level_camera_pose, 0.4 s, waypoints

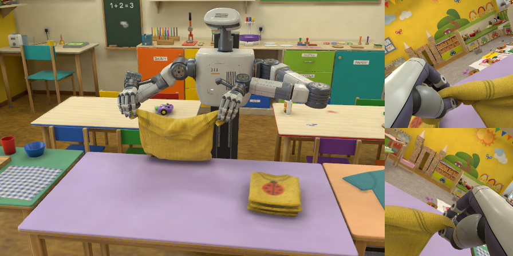R -254 517 1482, 10 82 -56, -10 -55 -83, 0, tips 17 38 124, 23 53 126, 2 48 125, -12 47 122, -28 49 109. L 112 518 1431, -37 81 -46, 18 55 81, 0, tips 14 -39 125, 20 -51 126, 5 -50 126, -12 -46 122, -28 -49 110. Camera 752, 0 37 93, 100 1 0
R436629620510582444490445417000t500500500i500500500m500500500r500500500l500500500 L528629608463581454518555581000t500500500i500500500m500500500r500500500l500500500

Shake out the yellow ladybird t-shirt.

R435638611509577437490438423000t502530486i496482492m503492496l500501501 L527638599462576447517562576000t505468485i499519491m500511494l500499500
